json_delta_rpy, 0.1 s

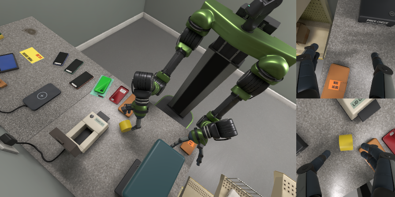R 689 -116 118, 24 -11 -96, -41 -91 -1, 76, tips 0 -47 146, 12 46 147, -12 46 147. L 592 201 82, 57 16 -80, 22 -98 -4, 126, tips 0 75 145, 12 -74 147, -12 -74 147. Camera 917 32 774, -50 -22 -84, -67 71 21

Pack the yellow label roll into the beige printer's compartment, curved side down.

{"right": {"position": {"x": 0.9, "y": -0.8, "z": -7.9}, "rotation": {"roll": -0.3, "pitch": -0.4, "yaw": 0.0}, "grip": 0.53}}
